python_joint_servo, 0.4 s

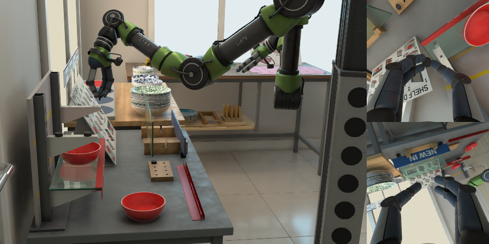R joints 87 -6 139 55 -107 -147, 275 -432 264, 64 55 -53, -46 83 31, 25, tips 0 -22 145, 12 21 146, -12 20 146. L joints -17 45 73 -43 -107 -111, 703 113 247, 4 1 -100, 35 94 3, 11, tips 0 14 145, 12 -13 147, -12 -13 146. Torso joints 636. Base. Camera 130 1567 591, 19 -94 -28, -98 -20 2
right.servo_j([1.511, -0.106, 2.425, 0.955, -1.870, -2.558])
right.gripper.move(0.025)
right.move_thumb(0.000, -0.022, 0.145)
right.move_index(0.012, 0.021, 0.146)
right.move_middle(-0.012, 0.020, 0.146)
left.servo_j([-0.290, 0.787, 1.281, -0.759, -1.866, -1.931])
left.gripper.move(0.011)
left.move_thumb(0.000, 0.014, 0.145)
left.move_index(0.012, -0.013, 0.147)
left.move_middle(-0.012, -0.013, 0.146)
torso.move(0.636)
base.move(0.000, 0.000, 0.000)

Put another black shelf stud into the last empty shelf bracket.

right.servo_j([1.512, -0.105, 2.425, 0.956, -1.872, -2.558])
left.servo_j([-0.182, 0.988, 0.929, -0.721, -1.676, -1.890])
left.gripper.move(0.000)
left.move_thumb(0.000, 0.010, 0.144)
left.move_index(0.012, -0.009, 0.145)
left.move_middle(-0.012, -0.010, 0.145)
